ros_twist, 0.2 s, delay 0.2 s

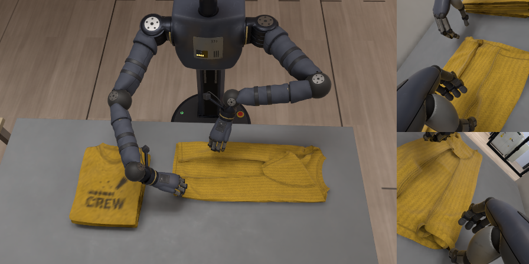R 647 -119 876, 0 8 -100, 0 100 8, 42, tips 15 18 124, 21 75 125, 4 76 125, -13 75 122, -27 78 110. L 450 47 909, -4 2 -100, -90 43 5, 43, tips 15 -18 124, 21 -76 125, 4 -76 125, -12 -77 122, -28 -79 110. Base. Camera 1099 54 2179, -48 -6 -88, -5 100 -4

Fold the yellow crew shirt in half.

right_twist: {linear: {x: -0.002, y: 0.004, z: -0.017}, angular: {x: 0.04, y: 0.05, z: 0.00}}
right_gripper: {position: 0.043}
right_thumb: {thumb_x: 0.000, thumb_y: 0.000, thumb_z: 0.000}
right_index: {index_x: 0.000, index_y: 0.000, index_z: 0.000}
right_middle: {middle_x: 0.000, middle_y: 0.000, middle_z: 0.000}
right_ring: {ring_x: 0.000, ring_y: 0.000, ring_z: 0.000}
right_little: {little_x: 0.000, little_y: 0.000, little_z: 0.000}
left_twist: {linear: {x: -0.016, y: -0.113, z: -0.009}, angular: {x: -0.02, y: -0.01, z: -0.75}}
left_gripper: {position: 0.044}
left_thumb: {thumb_x: 0.000, thumb_y: 0.000, thumb_z: 0.000}
left_index: {index_x: 0.000, index_y: 0.000, index_z: 0.000}
left_middle: {middle_x: 0.000, middle_y: 0.000, middle_z: 0.000}
left_ring: {ring_x: 0.000, ring_y: 0.000, ring_z: 0.000}
left_little: {little_x: 0.000, little_y: 0.000, little_z: 0.000}
cmd_vel: {linear: {x: 0.000, y: 0.000}, angular: {z: 0.00}}
